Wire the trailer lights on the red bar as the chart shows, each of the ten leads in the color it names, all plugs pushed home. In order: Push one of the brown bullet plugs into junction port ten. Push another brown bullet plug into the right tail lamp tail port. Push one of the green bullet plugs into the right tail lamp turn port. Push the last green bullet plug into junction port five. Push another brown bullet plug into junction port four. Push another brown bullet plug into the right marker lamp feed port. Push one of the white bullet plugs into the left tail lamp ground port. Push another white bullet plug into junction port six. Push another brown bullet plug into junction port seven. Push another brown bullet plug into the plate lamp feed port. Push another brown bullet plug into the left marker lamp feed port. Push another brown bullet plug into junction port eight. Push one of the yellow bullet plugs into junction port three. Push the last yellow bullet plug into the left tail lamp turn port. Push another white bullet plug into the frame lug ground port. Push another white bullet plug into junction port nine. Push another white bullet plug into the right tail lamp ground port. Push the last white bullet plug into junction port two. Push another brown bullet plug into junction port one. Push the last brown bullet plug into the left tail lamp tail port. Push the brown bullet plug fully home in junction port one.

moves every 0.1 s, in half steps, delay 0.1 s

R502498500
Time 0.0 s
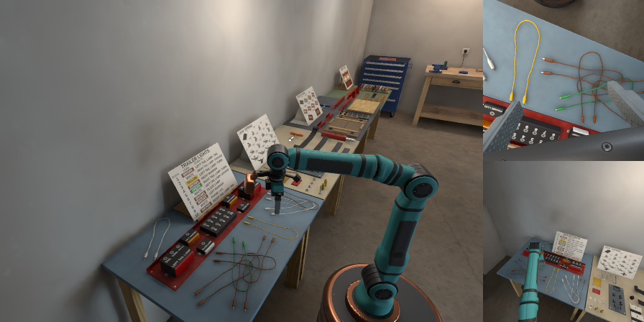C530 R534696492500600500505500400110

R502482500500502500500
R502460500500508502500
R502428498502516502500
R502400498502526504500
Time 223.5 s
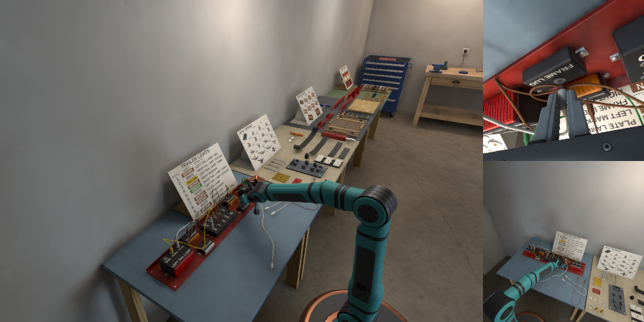C530 R497750567458570558418499443011

R503504500
R502506499
R502510499
R502512499
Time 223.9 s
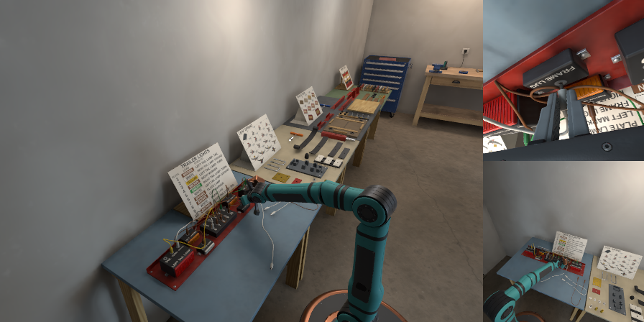C530 R497751567458570558418499443011

R502516499
R502520499
R502522499
R502522499
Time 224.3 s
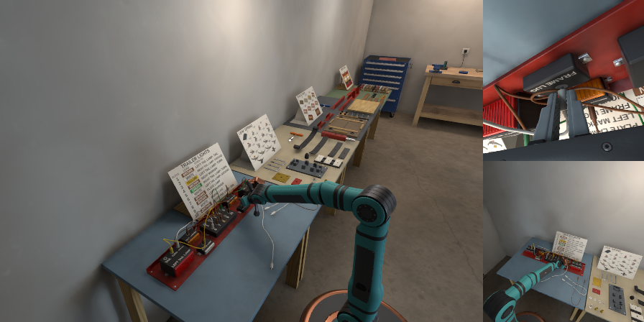C530 R497753567458569559418499443011

hold
R502518499
R502510499
R502504499
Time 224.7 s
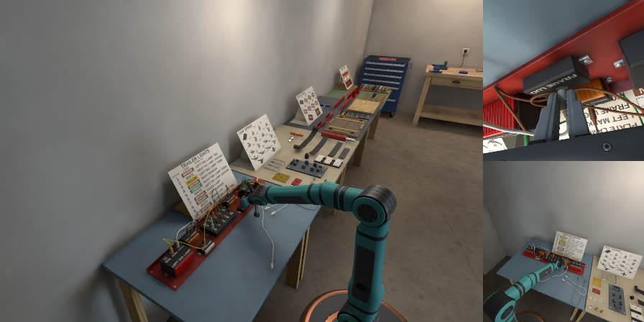C530 R497753567457568560418499442011

R502502499
hold
hold
hold
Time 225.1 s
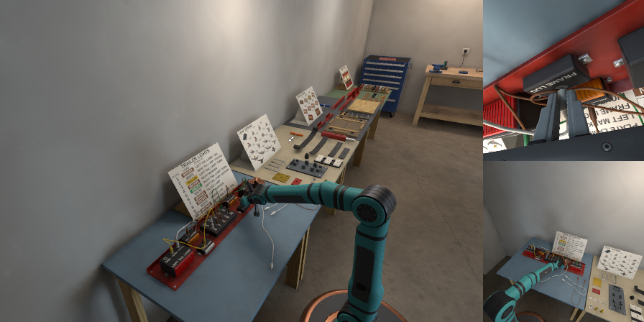C530 R497753567458569559418499443011

R502512499
R502518499
R502522499
R502524499
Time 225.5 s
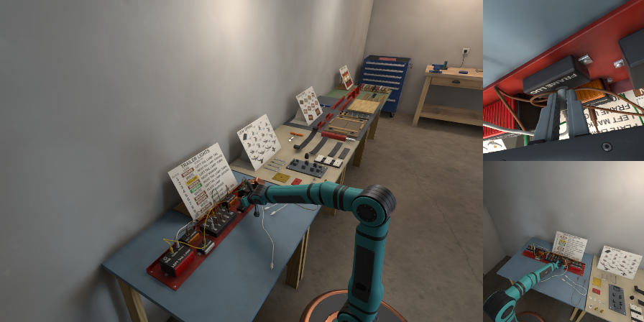C530 R497753567457568559418499443011

hold
hold
R500512500
R500504500
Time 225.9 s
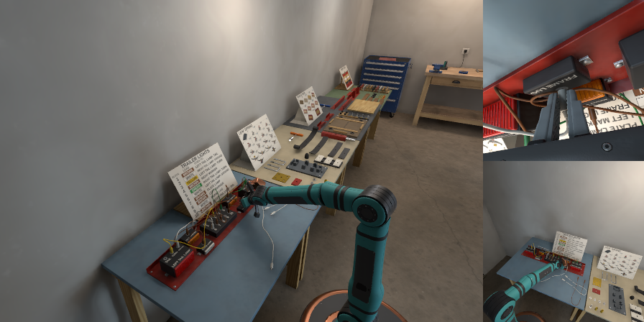C530 R497753567457567560418499442011

R502502499
R502502499
hold
hold
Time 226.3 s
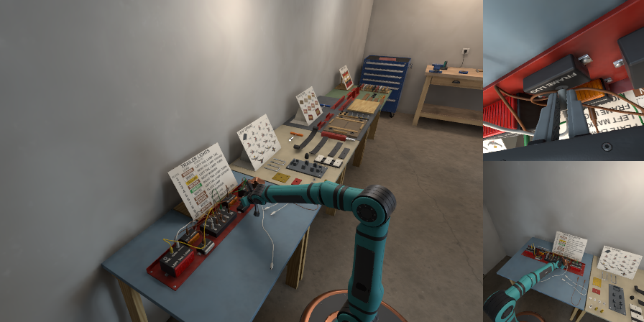C530 R497753567458569559418499443011

R502498499
R502494499
R502488499
R503486497
R507488489
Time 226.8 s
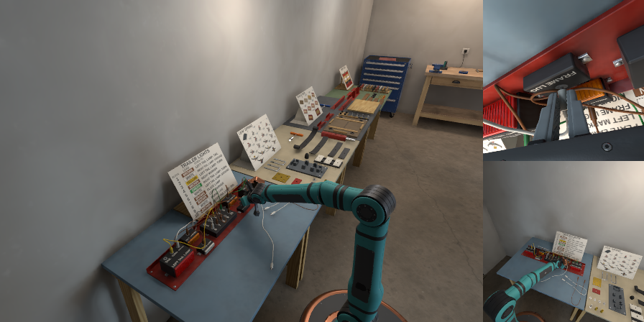C530 R497752567458570558418499443011

R513492481
R519496473
R521496475
R514496483
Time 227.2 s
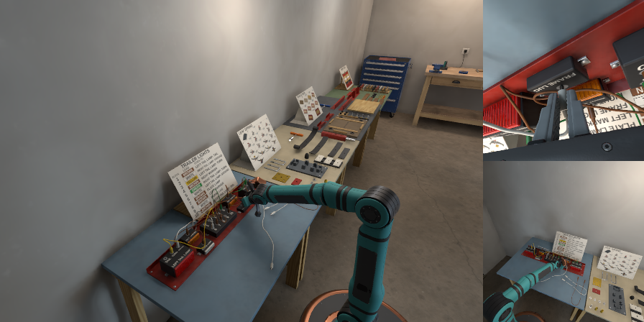C530 R499752564458570558418499443011

hold
hold
hold
hold
hold
